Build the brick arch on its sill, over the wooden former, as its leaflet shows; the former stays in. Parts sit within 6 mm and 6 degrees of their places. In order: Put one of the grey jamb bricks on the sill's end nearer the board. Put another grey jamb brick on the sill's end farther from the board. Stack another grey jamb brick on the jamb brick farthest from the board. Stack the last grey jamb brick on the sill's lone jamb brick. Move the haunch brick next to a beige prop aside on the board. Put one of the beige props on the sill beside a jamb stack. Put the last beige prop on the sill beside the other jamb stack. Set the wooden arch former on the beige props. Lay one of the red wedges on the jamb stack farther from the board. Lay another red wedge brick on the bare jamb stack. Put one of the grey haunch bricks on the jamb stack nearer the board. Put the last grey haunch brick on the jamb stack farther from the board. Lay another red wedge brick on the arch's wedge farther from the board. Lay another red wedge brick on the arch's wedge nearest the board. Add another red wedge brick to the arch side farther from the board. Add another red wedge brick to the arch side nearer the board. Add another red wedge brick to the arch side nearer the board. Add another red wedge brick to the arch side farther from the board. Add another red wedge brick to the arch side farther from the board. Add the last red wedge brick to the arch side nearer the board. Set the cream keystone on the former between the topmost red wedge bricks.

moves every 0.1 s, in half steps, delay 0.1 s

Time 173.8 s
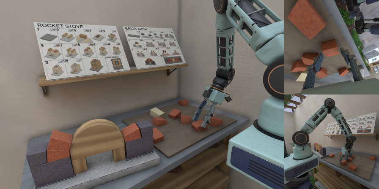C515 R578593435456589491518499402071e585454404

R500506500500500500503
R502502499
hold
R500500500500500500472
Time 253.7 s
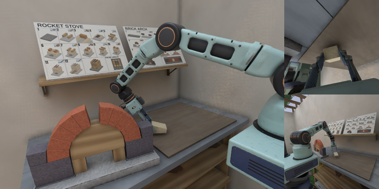C515 R511591431557582499502500600055e530484389

R467404470499496517500
R462394459501494526500
R459392448499490533500
R457394442496490535500
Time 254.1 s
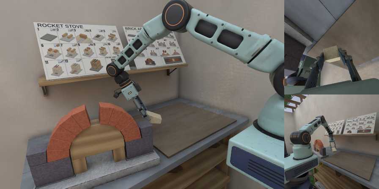C515 R503572425546589501498500600055e536466383

R458398441494490536500
R457400440494488539500
R456400438494488542500
R453402435492488546500
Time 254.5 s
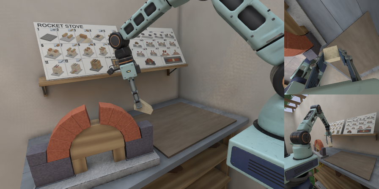C515 R494550412518598501489501599055e553445373

R452404434490486547500
R449406430489486549500
R444412427487486550500
R441418424486486551500
